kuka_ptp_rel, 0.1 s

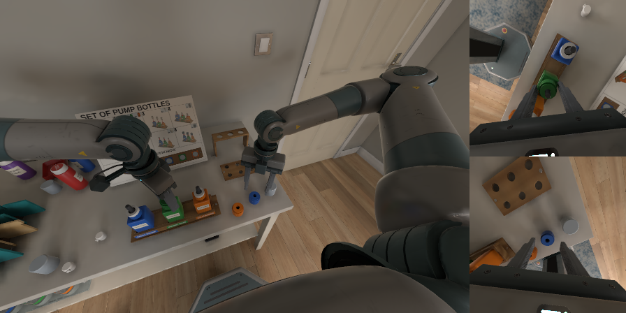R joints 99 51 -108 137 -89 74 -60, 413 -204 873, -11 8 -99, -58 -81 0, 66. L joints 97 31 -95 134 -88 85 48, 435 97 922, 0 0 -100, 82 58 0, 54. Torso joints 657. Base. Camera 153 -27 1382, 64 -22 -74, -32 -95 1

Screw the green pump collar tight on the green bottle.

L: PTP_REL {A1 0.14, A2 -0.01, A3 -0.15, A4 -0.12, A5 0.19, A6 -0.13, A7 9.06}
